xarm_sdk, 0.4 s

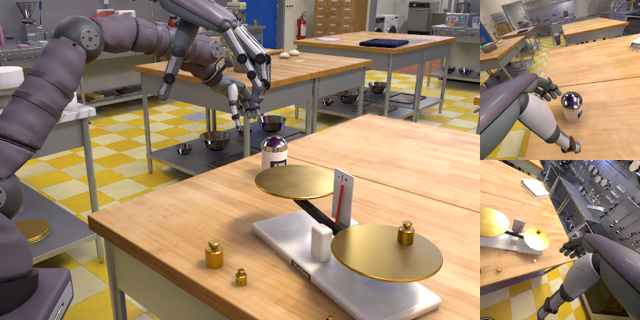R 487 49 431, 0 0 -100, 100 0 0, 114, tips 15 -24 137, 21 109 141, 4 109 141, -13 110 136, -28 111 118. L 560 723 209, 39 -18 -90, -48 -87 -4, 100, tips 15 16 140, 21 -99 141, 4 -99 140, -12 -100 136, -27 -102 120. Camera 522 -628 575, 1 94 -34, 100 -1 -1
right.set_servo_cartesian([487.3, 48.8, 430.9, -180.0, 0.0, 90.0])
right.set_gripper_position(850)
right.move_thumb(15.1, -24.4, 137.4)
right.move_index(21.1, 109.2, 140.6)
right.move_middle(3.9, 109.5, 140.5)
right.move_ring(-12.6, 110.0, 135.9)
right.move_little(-28.1, 111.1, 118.2)
left.set_servo_cartesian([560.4, 723.2, 209.1, -177.5, -25.4, -30.1])
left.set_gripper_position(745)
left.move_thumb(15.1, 15.8, 139.5)
left.move_index(21.0, -99.4, 141.0)
left.move_middle(4.1, -99.3, 140.5)
left.move_ring(-12.4, -100.1, 135.9)
left.move_little(-27.3, -102.4, 120.5)

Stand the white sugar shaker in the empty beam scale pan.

right.set_servo_cartesian([487.1, 48.9, 431.0, -180.0, 0.0, 90.0])
left.set_servo_cartesian([599.2, 792.3, 178.6, -179.7, -29.5, -18.0])
left.set_gripper_position(741)
left.move_thumb(15.2, 15.2, 139.4)
left.move_index(20.9, -99.5, 141.0)
left.move_middle(4.1, -99.8, 140.5)
left.move_ring(-12.5, -99.7, 135.9)
left.move_little(-27.0, -102.5, 120.4)
